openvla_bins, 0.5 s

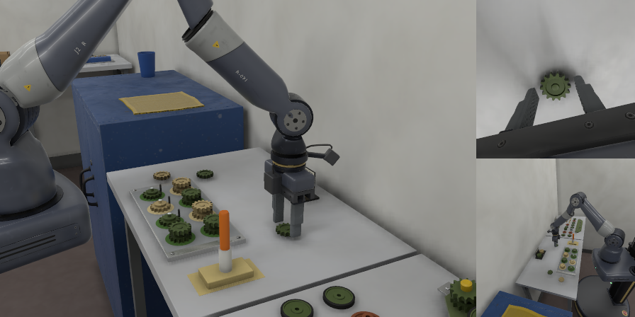R 97 129 927, 0 93 36, 44 32 -84, 54. Base. Camera 1275, -1 -93 -36

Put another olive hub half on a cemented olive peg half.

128 133 130 127 128 128 9 128 128 128
